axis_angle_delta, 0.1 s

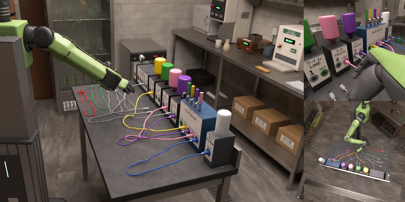R 318 -544 158, 43 -47 -77, -63 -76 11, 17, tips 15 24 124, 15 69 125, 6 43 74, -10 40 66. Base. Camera -1282 -604 845, 90 -4 -42, -3 -100 4

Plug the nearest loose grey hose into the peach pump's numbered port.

position: 0.0 0.1 -2.2; rotation: -0.98 0.08 -0.19 0.5; gripper: 1.7; thumb: 0.0 0.0 0.0; index: 0.0 0.0 0.0; middle: 0.0 0.0 0.1; ring: 0.0 0.0 0.0
base: 0.0 0.0 0.0
